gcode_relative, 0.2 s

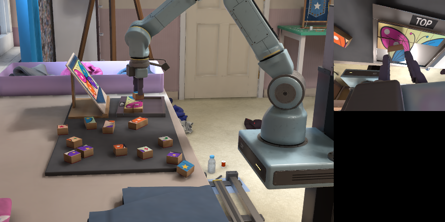R 534 -142 93, 0 0 -100, 29 -96 0, 31. Camera 625 1346 482, -12 -95 -30, -99 12 1

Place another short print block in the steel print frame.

G91 G1 X-3.0 Y-41.9 Z-6.3 A-0.4 B0.1 C-13.9 S26.5
